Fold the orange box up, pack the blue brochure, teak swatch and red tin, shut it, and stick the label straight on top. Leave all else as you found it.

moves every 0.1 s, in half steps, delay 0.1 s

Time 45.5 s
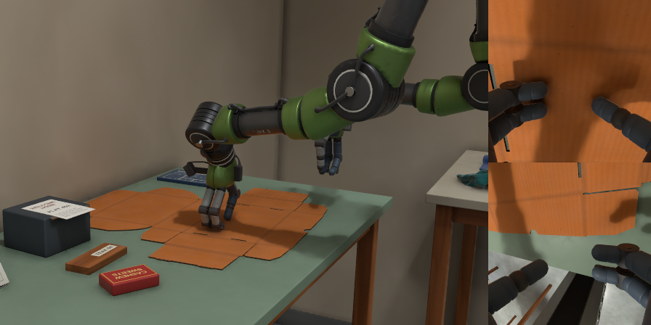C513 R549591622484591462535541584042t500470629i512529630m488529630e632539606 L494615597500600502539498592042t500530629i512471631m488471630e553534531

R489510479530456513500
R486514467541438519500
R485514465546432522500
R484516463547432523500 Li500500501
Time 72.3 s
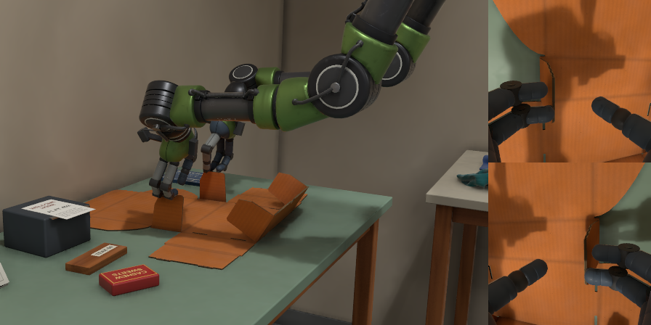C513 R485597635473595482530526592038t500469630i512529631m488520626e584530629 L470597595492595531541474588038t500530630i512471631m488479626e544532528

R495560474478496516500m500504503 L515560524526504495500m500496503
R499546483484496513500m500505503 L510548513521504498500m500495503
R500532489m500506502 L506532508m500495502
Rm500506501 Lm500495502
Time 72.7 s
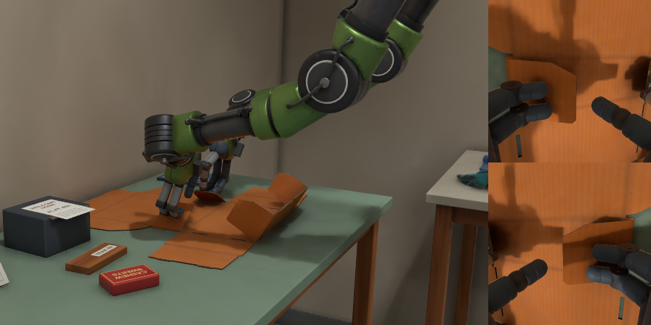C513 R483607629467589470525539589040t500469630i512529631m488524631e579528631 L472607601496589544542461582040t500530630i512471631m488475630e540530529

Rm500506501 L503506501503500501500m500495501
Rm500505500
Lm500496500
hold
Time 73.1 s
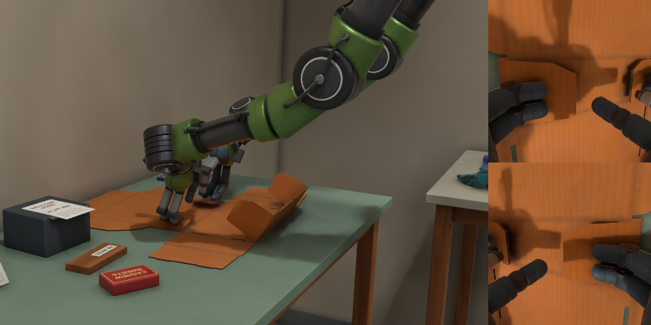C513 R483609629465588469524541588043t500469630i512529631m488529631e578527632 L472609602496588547542459581042t500530630i512471631m488471631e539529530

hold
R511476521516502487500 L497486493484498494500t500495500i500505500m500505500
R522448541530506474500m500501500 L491476484468496486500
R538418538538510473500 L483472470455496482500t500495500i500505500
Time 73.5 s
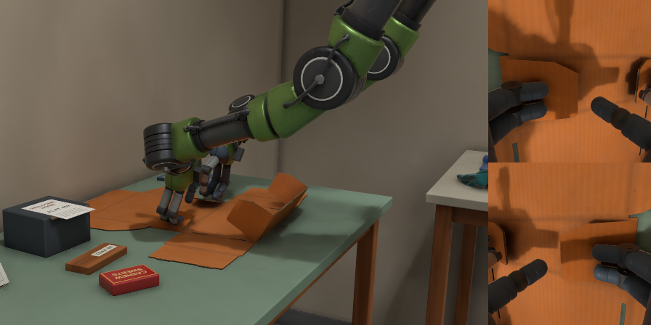C513 R484608630468591472526537589044t500469630i512529631m488531631e578527632 L472609601497590543541462583039t500528630i512473631m488471631e539529530

R553408517534510479500m500499500 L480478459449496483500t500495500i500505500m500506500
R569436473530508485500m500498500 L477490447447496483500t500495500i500505500m500505500
R577476436528506488500 L478498444448498485500t500495500i500505500m500505500
R580518411526506489500 L482504453460500489500t500495500i500505500m500506500
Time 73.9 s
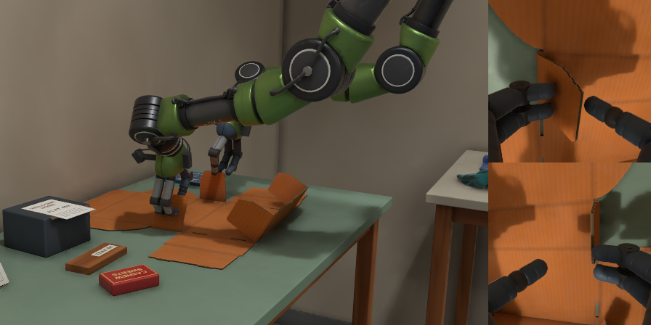C513 R492596632479597492533515593043t500469630i512529631m488530631e590533626 L469606594506598517537482591027t500522630i512479631m488478631e534526533

R576544404525504492500 L488504468473500494500t500495500i500505500m500505500
R564568411519504494500 L497502482486500497500t500495500i500505500m500506500
R552584423 L501500491493500499500t500495500i500505500m500506500
R536588443506502498500 Lt500495500i500505500m500506500
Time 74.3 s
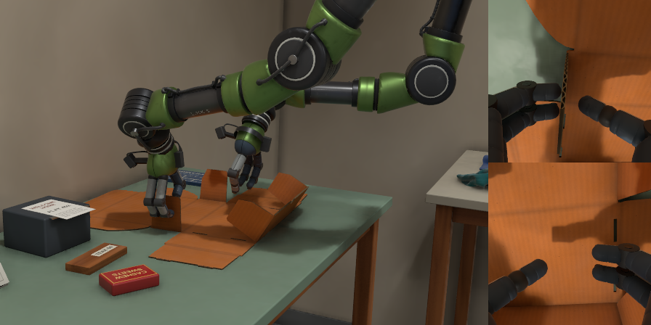C513 R504603618483598505536501593043t500469630i512529631m488529631e603538617 L467607588510599503536494593015t500517629i512484631m488484631e529522536

R524580459 Lt500495500i500505500m500506500
R515564474 Lt500495500i500505500m500506499
R510548483 Lt500495500i500505500m500506499
R509532490 Lt500495500i500505500m500506499
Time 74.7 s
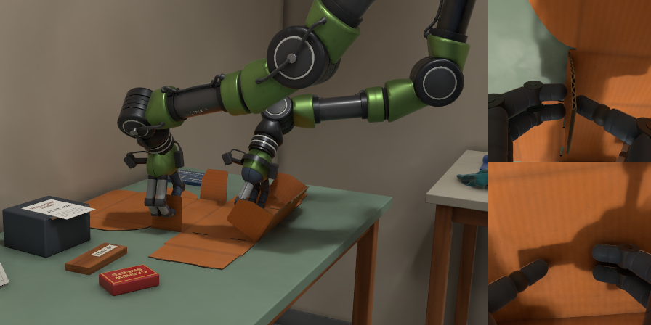C513 R507615611484598507537500593042t500471629i512529631m488530629e606538616 L467607588510599502536495593004t500511629i512490631m488490631e528521536

R509530492 Lt500495500i500505500m500501500
R510530493t500497502m500497503 Lt500498498i500501499m500502499
Rt500496503m500496504 Lt500494495i500504497m500505497
Rm500495505 L504498498502500504500t500490492i500507495m500508495
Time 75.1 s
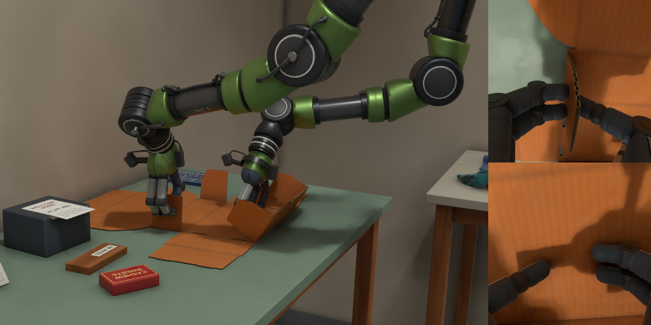C513 R507615611484598507537500593042t500473627i512529631m488533628e605538616 L467607588510599502536495593000t500509630i512492631m488492631e528521536

Rt500495504m500494505 L507496497501500508500t500489492i500508494m500509494
Rt500494505 L513492494503500512500i500509495
Rm500493506 L519488494505500517500
Rt500493505 L527486491505500522500m500510495
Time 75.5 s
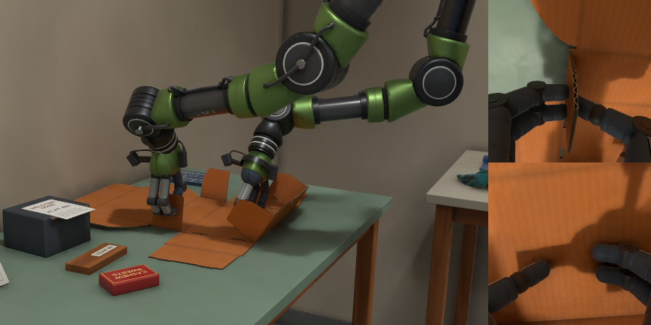C513 R507615611484598507537500593041t500473627i512529631m488532628e605538616 L468607588505600502536496593000t500507629i512492630m488492631e531524535

Rt500492505m500492506 L532486488507500525500
Rt500492505m500492506 L538488486507500527500
Rt500492505m500492506 L544492486509500531500
L550496485509500535500
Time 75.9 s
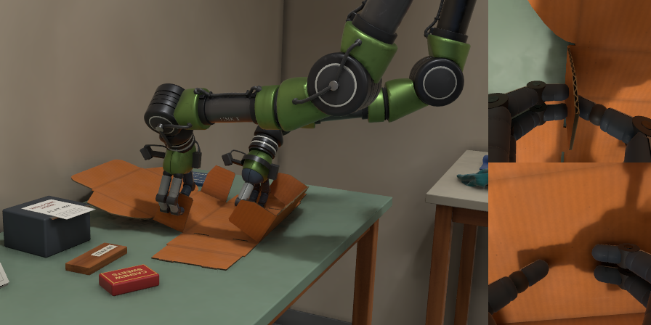C513 R507615611484599506536500593042t500471629i512529631m488531629e606538616 L472605586491599506536498593000t500508629i512491630m488492631e544531529

Rt500493505 L555504485510500539500
Rm500493505 L556514483511500541500
R507532495500500500500 L556522483511500541500
L549532483509500537500
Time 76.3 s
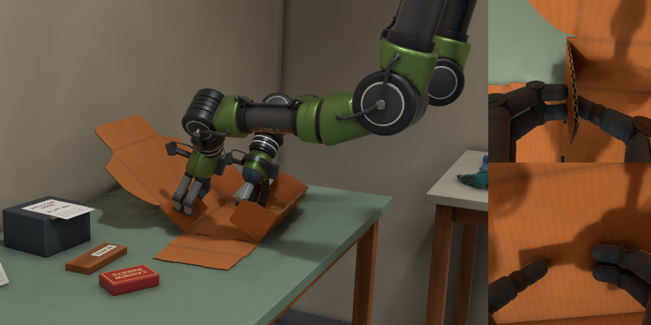C513 R507615611484599506537500593043t500470630i512529631m488529630e605538616 L478605583469594511536501593000t500508629i512491630m488493631e561537521

R507534495m500494505 L542538486508500534500
L528540490507500525500t500491494m500510493
L519542494503500516500
L510542498501500508500
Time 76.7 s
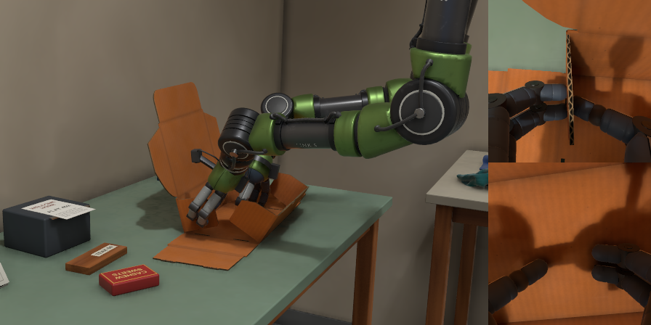C513 R507615611484598506536500593042t500470630i512529631m488529631e605538616 L483609581452586515534503594000t500507628i512490630m488493631e575539515

R507528495 L504544500500500504500
R508498494m500496504 L498536501t500493496
R510468493t500494503m500496504 L494528502
R508462494i500499500m500499501 L496526502t500492496m500509496
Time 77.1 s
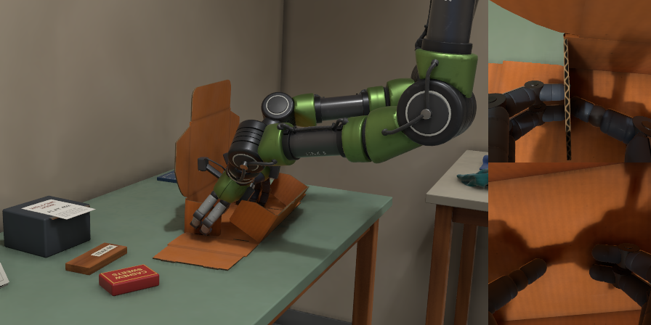C513 R508614610484599506536500593043t500467632i512529631m488526633e606538616 L484612581448584514534504594000t500506626i512490630m488492630e577539513

Rt500505497i500496499m500500497
R500482500t500505496i500499500m500504496
Rt500505497m500504498
Ri500502500
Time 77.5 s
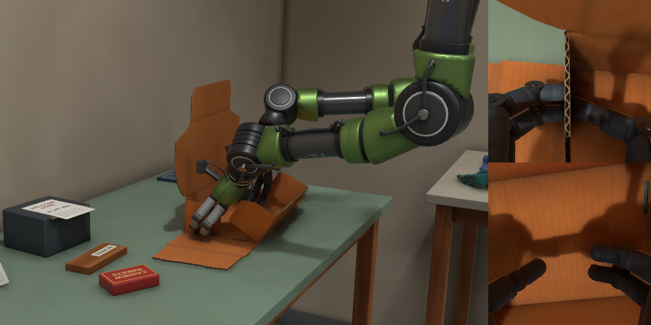C513 R509609610484599506536500593041t500469630i512527630m488526631e608539615 L484613581448585514534504594000t500506626i512490630m488492630e576539513

Rm500502500
Ri500501500
hold
R497502503
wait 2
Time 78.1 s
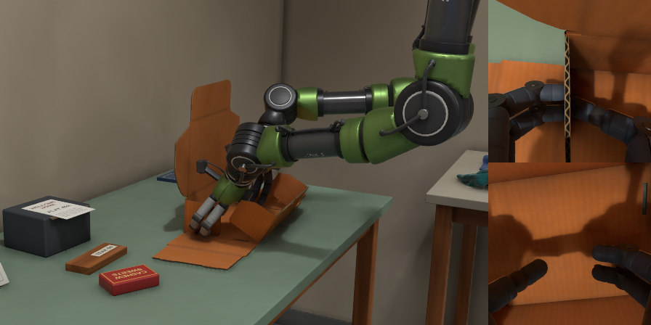C513 R509609610484599506536500593043t500470630i512529630m488529631e608538615 L484613581449585514534504594000t500506626i512490630m488492630e576539514

hold
hold
R502450499
R508406494496502502500
R536396472482512503500
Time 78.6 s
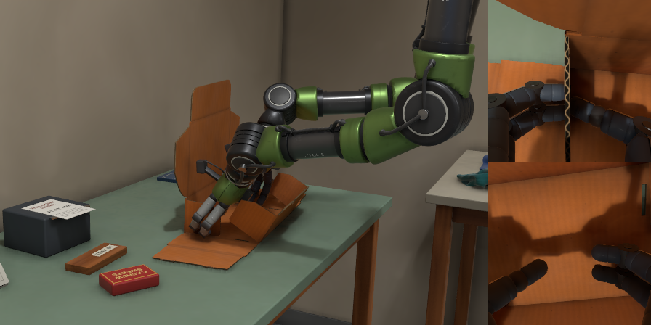C513 R509608610484599506537500593043t500470630i512529630m488529631e608538615 L484613581449585514534504594000t500506626i512490630m488492630e576539514

R567420447466522506500
R592454426449530509500
R606480413441534510500
R610498407438536512500
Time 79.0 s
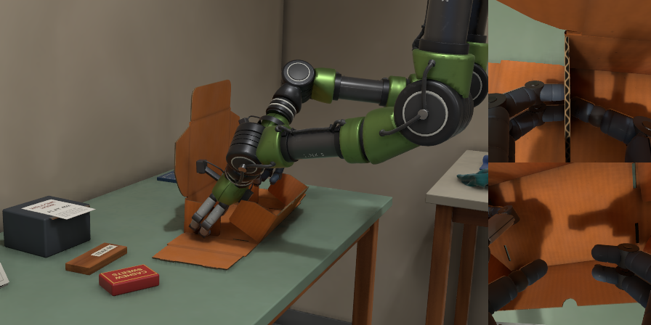C513 R517594603481598494545514588043t500470630i512529630m488529631e621539614 L484613581449585514534504594000t500506626i512490630m488492630e576539514

R606514407439538511500
R574548418451530508500
R537584434467522503500
R502598454
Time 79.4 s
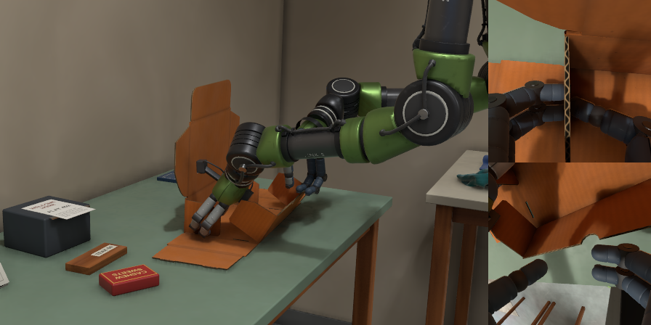C513 R533595588471590467558543569043t500470630i512529630m488529631e643537612 L484613581448584514534504594000t500506626i512490630m488492630e576539514

R483590470492506501500
R466554491 L501516502500500500500
R455522506 L501516502502500504500
R448496516 L501516502506502513500
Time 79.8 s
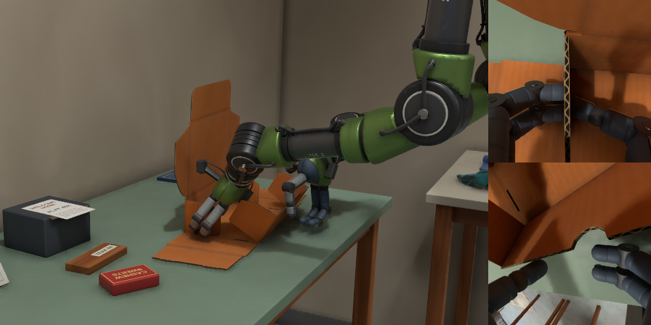C513 R532609581469587462561549562042t500470630i512529630m488529631e640538614 L484613581448584514533504594000t500506626i512490630m488492630e576539514

R448488520 L501514502510502524500
R457488516 L501514502513502531500
R472492512 L501514502513502536500
R487496506 L502514499512500534500
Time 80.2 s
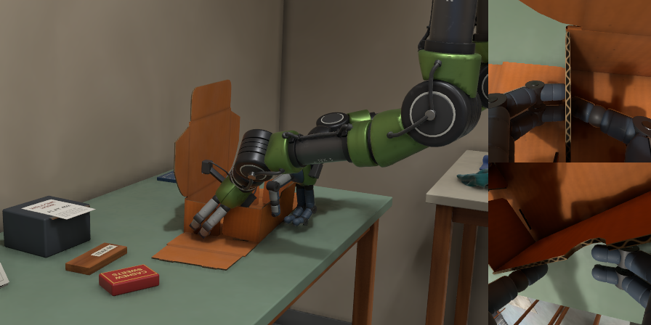C513 R524608584468587462561550562042t500470630i512529630m488529631e633539614 L484613581440578518533504594000t500506626i512490631m488492629e579539512

R500496504 L502514499511500530500
R520488515t500500499 L502514499
R543480534502498499500
R564470568506494498500
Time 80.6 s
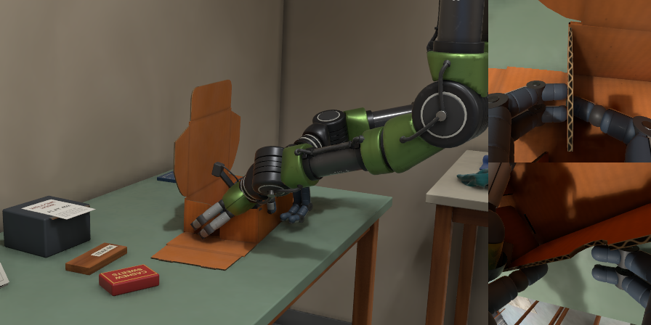C513 R523606585468587462561549562042t500470630i512529630m488529631e633539613 L483613581428566522532504595000t500507627i512491632m488492628e583539509

R575466598510488498500
R569468625519482498500 L502514499503502501500
R561472642523476499500t500500501
R550476653527472497500
